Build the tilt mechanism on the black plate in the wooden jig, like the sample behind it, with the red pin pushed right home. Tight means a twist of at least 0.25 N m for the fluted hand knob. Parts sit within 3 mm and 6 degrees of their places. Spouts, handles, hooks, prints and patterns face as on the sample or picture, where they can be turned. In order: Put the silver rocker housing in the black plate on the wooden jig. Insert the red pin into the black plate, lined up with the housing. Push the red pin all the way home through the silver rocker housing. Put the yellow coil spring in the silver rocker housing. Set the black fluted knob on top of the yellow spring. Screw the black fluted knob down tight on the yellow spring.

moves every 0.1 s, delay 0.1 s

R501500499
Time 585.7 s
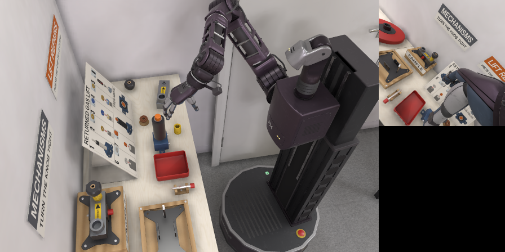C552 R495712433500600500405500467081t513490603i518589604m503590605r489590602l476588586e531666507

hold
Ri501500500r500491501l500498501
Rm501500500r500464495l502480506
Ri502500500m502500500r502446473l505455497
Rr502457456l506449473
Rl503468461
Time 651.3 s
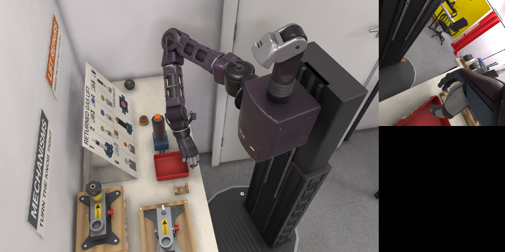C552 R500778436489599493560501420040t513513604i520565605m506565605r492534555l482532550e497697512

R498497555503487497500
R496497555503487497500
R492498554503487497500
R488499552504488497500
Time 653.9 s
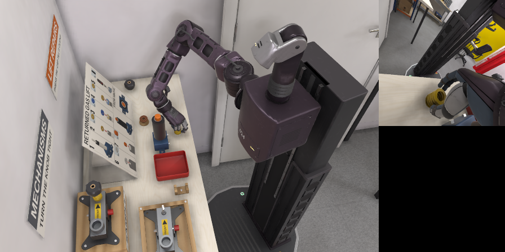C552 R488789478499600500586501449040t513513604i520565605m506565605r492534555l482532550e501697515

hold
hold
R500500499
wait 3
Rt500505500i500495500m500495500
hold
Ri500495500
Rt500504500i500495500m500496500
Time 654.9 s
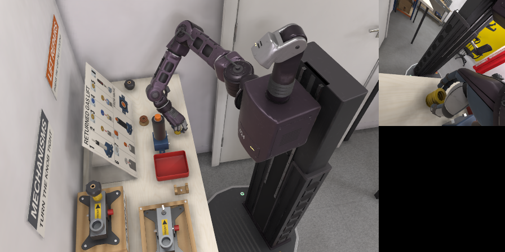C552 R488790478499600500586500449032t513517604i520561605m506561605r492534555l482532550e501697515

Ri500495500m500496500
Rt500504500i500495500m500496500
Rt500499500i500499500m500496500
Rm500495500
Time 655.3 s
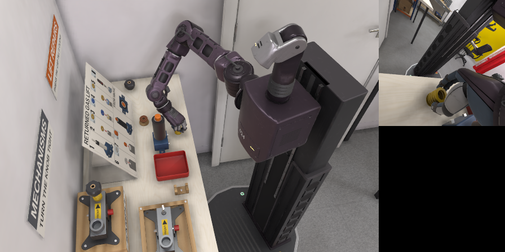C552 R488789478499600500586500449026t513518605i521557606m506557605r492534555l482532550e501697515

Rt500506499i499496499m500499499
Rt501513498i499494499m499498499r500500498l500501498
Rt501511498i499495499m499499499l500500498
Rt501510498i499495499m500497499r500500497
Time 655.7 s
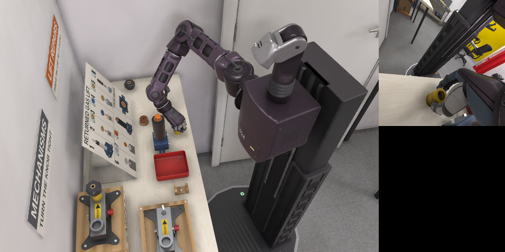C552 R488790478499600500586500449024t512520604i520556606m505557605r492534554l482533549e501697515

R501496500t501510498i499494499m500496499l501500498
R500489500i499494498r500500498
R503481498500501500500i499493498r500500498l501500498
R508473495500503500500t501511497m500495498r500500498l500500498
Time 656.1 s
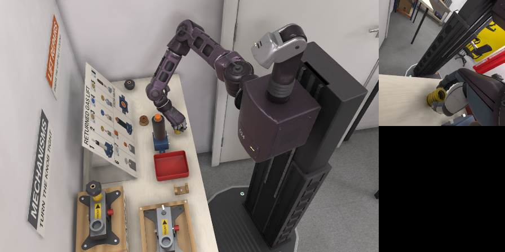C552 R488785478499600500586500449024t513520604i520556605m505556605r492533551l483533546e504696517

R517471487500505500500t501512497r499500498
R528474477500507500500t501514497i499493498m500495498r499500498l500500498
R528479465500509500500i499492498m500494498r500501498l500501499
R518483454500511500500l500501499
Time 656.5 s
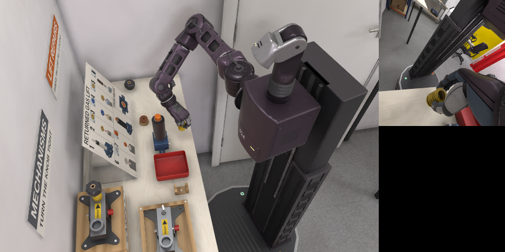C552 R497775470499600500581501441024t512520604i520556605m505556605r492533549l482533544e513693521

R505485446499511500500t501514496r500501499
R495486444499510500500l500501499
R489486444499510499500
R486487444500510500500
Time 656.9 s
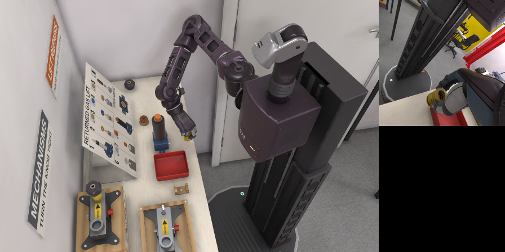C552 R497769448499600500571501430023t512520604i520555605m505556605r492534548l482534543e502695516

R485487445500511500500r500501499
R485487445499511500500e461500468
R484487445499511500500
R483487444500510501500
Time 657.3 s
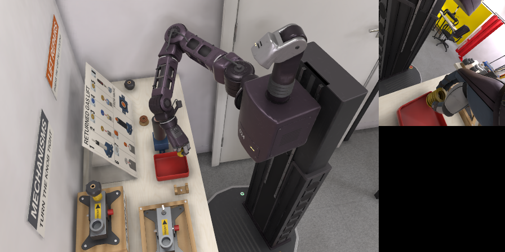C552 R490764426499600500560501420023t512520604i520555605m505556605r492535547l482535543e486696503

R484487444500510501500
R484488445499511501500
R484488445499511501500
R485489445499511501500
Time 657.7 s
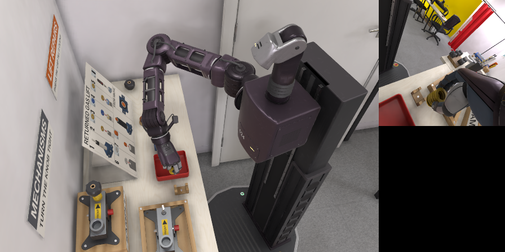C552 R484759406499600501549501413023t512520604i520555605m505556605r492535547l482535543e473695485

R487490447500510501500
R490493452500509501500e485495458
R493496460500507501500e489494464
R496499471499505501500
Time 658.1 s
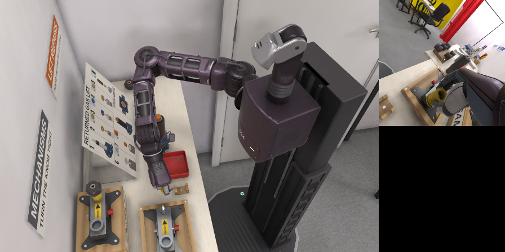C552 R479756384498600501536502407023t512520604i520555605m505556605r492535547l482535543e466693467

R498501480499504500500
R500502487
R501502492
R501501496500500501500
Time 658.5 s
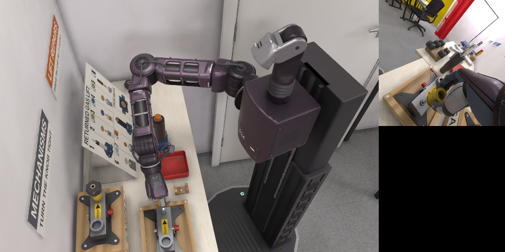C552 R478757378498600501533501405023t512520604i520555605m505556605r492535547l482535543e465693462

R501500498
hold
hold
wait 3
R501502499500500499500
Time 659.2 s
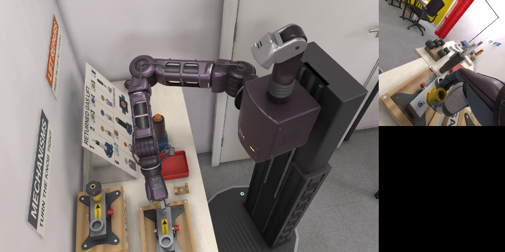C552 R478757377498600501533501405023t512520604i520555605m505556605r492535547l482535543e465693461

R501506498
R501510498499500498500
R501512499499500498500
R501515500t502514497r499501500l500501500
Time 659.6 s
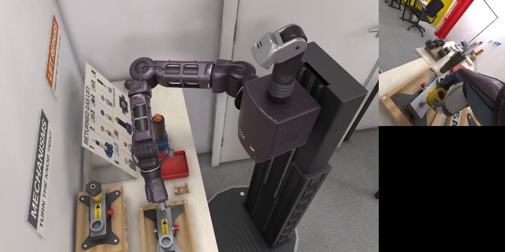C552 R478761377500600500533500405023t512520604i520555605m505556605r492535547l482535543e465696461

R501517500
R501519499
R501518499
R501516500
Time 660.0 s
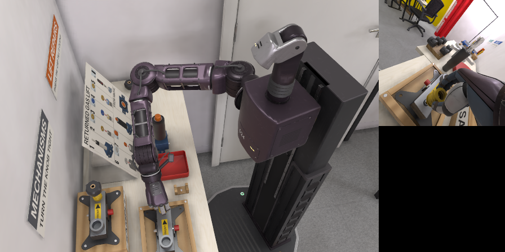C552 R478769377501600500533500405023t513520604i520555605m505556605r491536547l482536543e465701460

R502513500
R501510500
R501508500
R501505499
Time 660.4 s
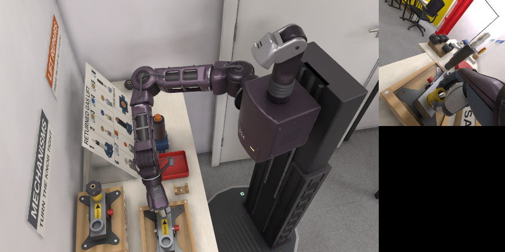C552 R478773377501600500533500405023t513520604i520555605m505556605r491536547l482536543e465704459

R501503499e500500500
Re500499500
R501501500
hold
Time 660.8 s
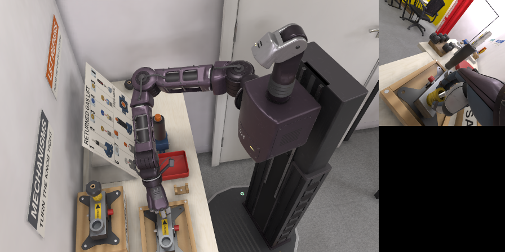C552 R478774377500600500533500405023t513520604i520555605m505556605r491536547l482536543e465704459

hold
R501500499
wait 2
R501500500
Rt501509499i499495499m500496499
Rt500501500i500499500m500499500
R501501500t500498500i500502500m500502500
Rt500496500i500504500m500504500
R501501499t500493500i500510500m500508500r500499501l500499501
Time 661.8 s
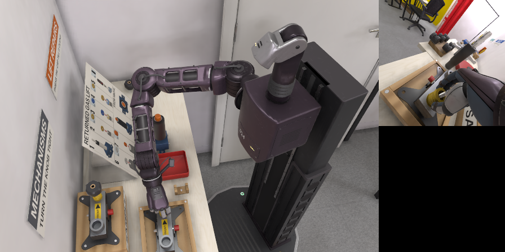C552 R478774377500600500533500405027t512518605i521557606m505558605r491536547l482536543e465704459

Rt500484500i500518500m500517500r500499504l500500502
Rt500487500r500499503l500499503
Rr501498503l501498505
Rt500498500r500499504
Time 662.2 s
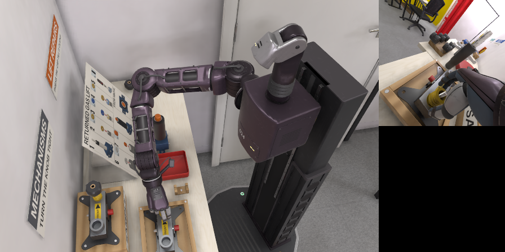C552 R478774377501600500533500405059t512504605i521575606m506574605r491534551l482534546e465704459

Rl500500502
Ri499500500r500501503l500500501
Rr500500502l500500501
hold
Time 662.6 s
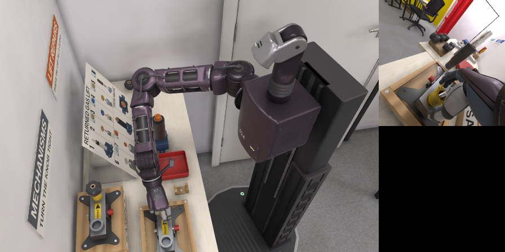C552 R478774377501600500533500405059t512503605i520575606m506575605r492534555l482533549e465704459

hold
R501489500
R501478501500501500500
R499467505499505500500
R497464512499510501500
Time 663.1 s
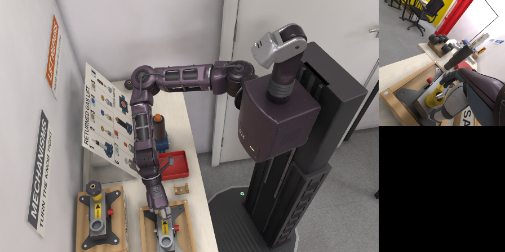C552 R478766378501600499530499405059t512503605i520575606m506575605r492534555l482533550e465700462

R492467527500515502500
R487476542500517502500
R484485550500518502500e519488554
R483492552500518502500
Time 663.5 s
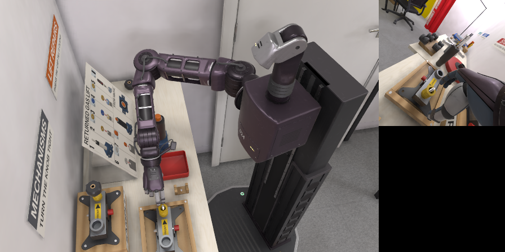C552 R473756393497600499507499400059t512504605i520575606m506575605r492534555l482533550e470694480

R483497552501518502500
R483499553501518502500
R483499552501518502500
R482499553501518503500
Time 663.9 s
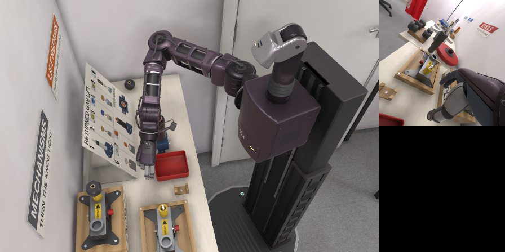C552 R465755415494600500481499402059t512504605i520575606m506575605r492534555l482533550e483693501

R482500552502518503500
R483500552502518502500
R483501552502518502500
R482502553502518502500
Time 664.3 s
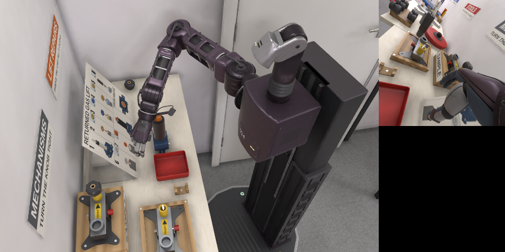C552 R459755435492600503460500409059t512504605i520575606m506575605r492534555l482533550e499693514

R482503553502518502500
R483504553502519502500
R484506552502518502500e529500512
R484507553502518502500e525502509
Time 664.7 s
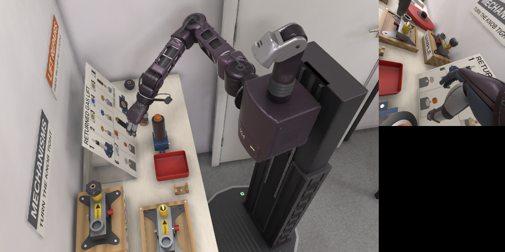C552 R451757460491599508435500424059t512504605i520575606m506575605r492534555l482533550e512692521

R485508552502518502500e522502508
R486510552502518502500e516501505
R486512552502518501500e511501503
R486513552503518501500e508501502
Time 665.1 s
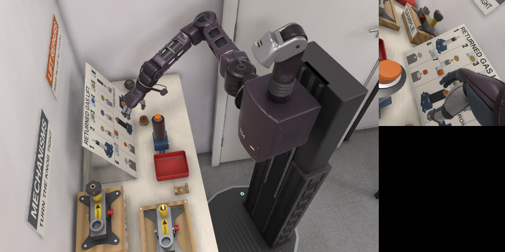C552 R445761482491599513418500443059t512504605i520575606m506575605r492534555l482533550e519693523

R486513552503519501500
R486513552503519501500
R487514552503518501500
R486514551503518501500
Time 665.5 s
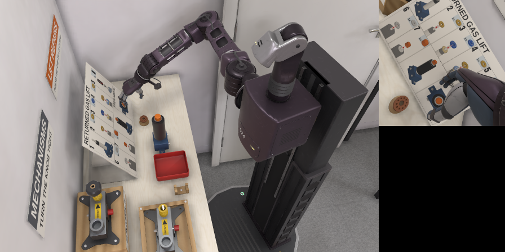C552 R440766502494598517407501464059t512504605i520575606m506575605r492534555l482533550e520693523

R486514552503518501500
R486514552503518501500
R486515552503518500500
R486515550503518500500
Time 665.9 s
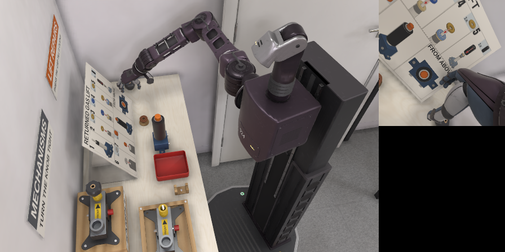C552 R434773527499598522400501492059t512504605i520575606m506575605r492534555l482533550e513693521

R487516546503517500500
R489516540503515500500
R491514529502512500500
R493513520502509500500
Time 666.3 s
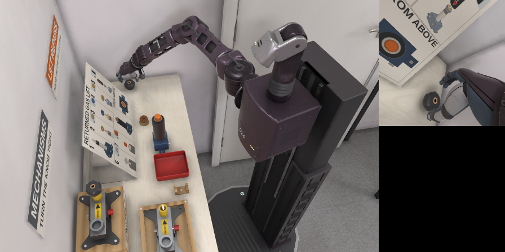C552 R430779543504597524401501512059t512504605i520575606m506575605r492534555l482533550e502696515

R496511511501505500500
R499509505501503500500e491512493
R500505501
hold
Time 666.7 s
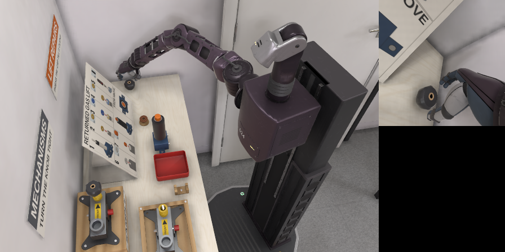C552 R428783548506597525402501519059t512504605i520575606m506575605r492534555l482533550e497700512

R501500497
hold
hold
R501499498
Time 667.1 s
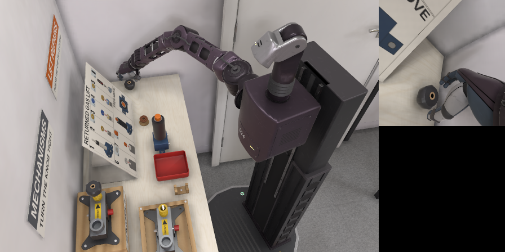C552 R428784548506597525402501519059t512504605i520575606m506575605r492534555l482533550e497700512

hold
hold
hold
hold
R502498497
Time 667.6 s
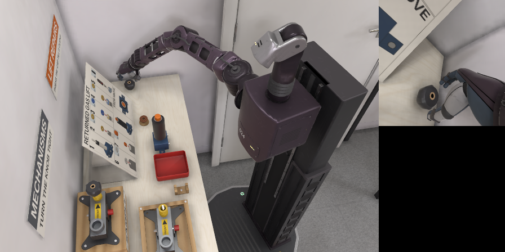C552 R428784548506597525402501519059t512504605i520575606m506575605r492534555l482533550e497700512

hold
hold
hold
R501501497496500501500
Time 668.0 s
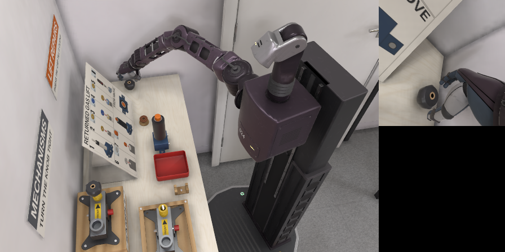C552 R428784548506597525402501519059t512504605i520575606m506575605r492534555l482533550e497700512

R500502497492500502500
R500503498490500502500
R500504498488499503500
R499505499486499504500
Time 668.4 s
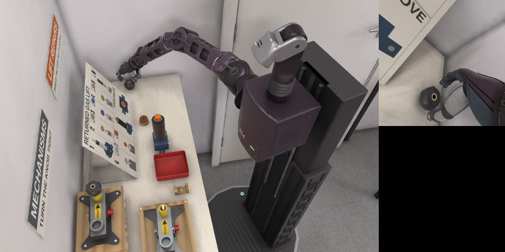C552 R428786547504599512402501519059t512504605i520575606m506575605r492534555l482533550e497704511

R499507499488499504500
R500509498493499503500
R501509497497499501500
R501507498499500500500
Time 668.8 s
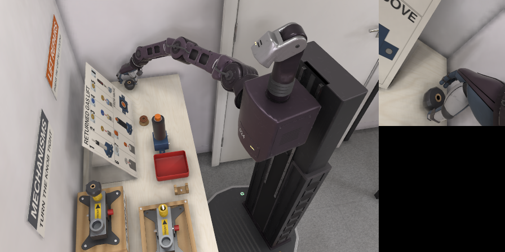C552 R427789547500600500402500518059t512504605i520575606m506575605r492534555l482533550e496714507

R501505498
hold
hold
hold
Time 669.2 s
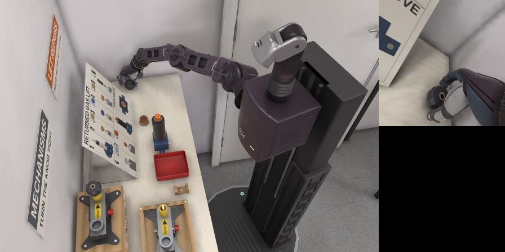C552 R427791547500600500402500518059t512504605i520575606m506575605r492534555l482533550e495717505

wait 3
Rt500502499i500496499m500495500
hold
Rt500503500i500496500m500495500
Rt500505500i500494500m500495500
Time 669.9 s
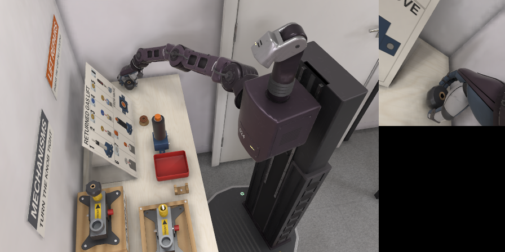C552 R427791547500600500402500518053t512505604i520571605m505571605r492534555l482533550e495717505

Rt500506500m500495500
Ri500495500m500495500
Rt500502500i500499500m500499500
Rt501512499i500495500m500495499r500500499l501500499
Rt501522497i499491499m500491498r500500497l501500498
Rt502526496i499488499m500489497
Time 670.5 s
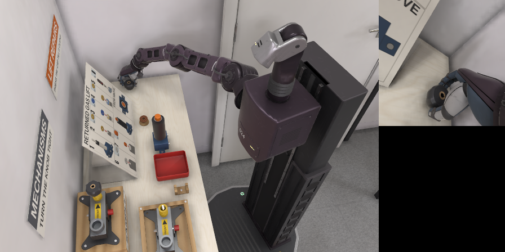C552 R427791547500600500402500518046t513509604i520567605m505567605r492534554l482533549e495717505

R502497498i499488498l500500498
R502491498t502525495i499486498m499486497r500500498l500500498
R502483496r500500498
R503475489500499500500r500500498l500500498
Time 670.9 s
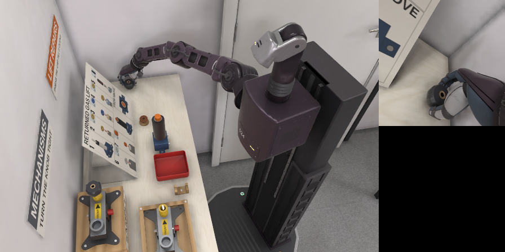C552 R427788547500600500402500518045t513510604i520566605m505567605r492533551l482533546e497711509

R505470479500497500500
R507469467500496500500r500500498l500501498
R508472457500495500500
R509476452500494500500
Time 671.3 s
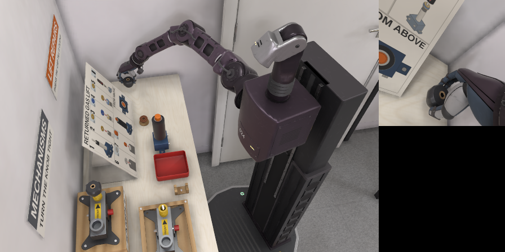C552 R430777535500600500401500513045t513510604i520566605m505567605r492533549l482534544e505694518

R509478451499494499500r500501499l500501499
R509479449499494499500
R510480446500494500500e508481502
R511481444500494500500e506486502
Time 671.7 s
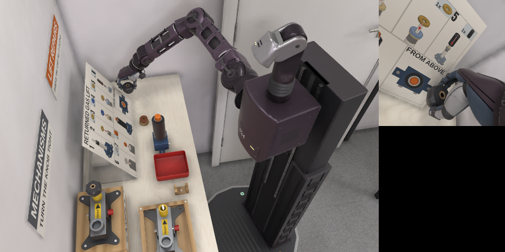C552 R433768515500600500400500505045t513510604i520566605m505567605r492534548l482535543e511686520

R511481444500494499500t501526495r500501499
R510480445500494500500
R510482445500494500500
R511482445500494499500
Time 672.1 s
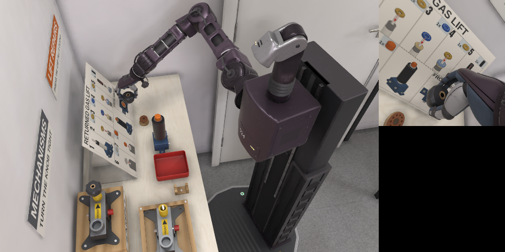C552 R438759490500600501400500495045t512510604i520566605m505567605r492535548l482535543e513683521

R511483445500494499500
R513485445499493500500
R514487445499493500500
R516490445500494500500
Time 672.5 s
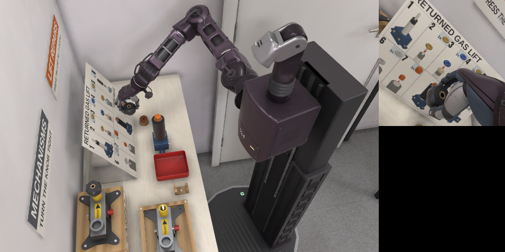C552 R443753468500600501401500486045t512510604i520566605m505567605r492535548l482535543e509686520

R517492445500494499500
R518494445500494499500
R519496445500493500500
R520499446500493500500
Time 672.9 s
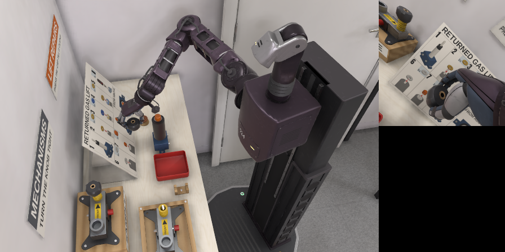C552 R450751446500600501403500477045t512510604i520566605m505567605r492535548l482535543e499695514

R521501447500494500500
R521502451500495500500
R519503457500495500500e473517471
R518503460500495499500e470497470
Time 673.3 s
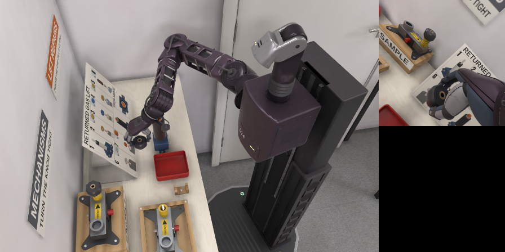C552 R457752428500600501404500471045t512510604i520566605m505567605r492535548l482535543e488706503

R518502459500495499500e464477463
R519502457500495500500e463470457
R520503455500495500500e465469447
R522504451500494500500e468471437
